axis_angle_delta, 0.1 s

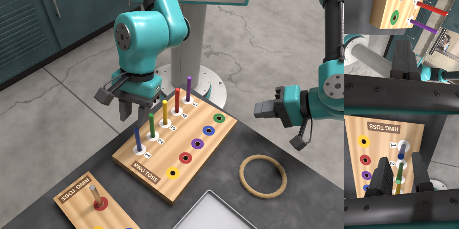R 839 -106 168, 33 -10 -94, -31 -95 -1, 32. L 754 200 108, -21 -83 -52, -13 -51 85, 0. Camera 1226 4 691, -60 -4 -80, -7 100 0

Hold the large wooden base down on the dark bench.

right position: 0.2 0.3 0.0; rotation: -0.05 -0.11 0.99 2.4
left position: 0.0 0.0 0.0; rotation: -1.00 0.09 0.00 0.4; gripper: 0.0
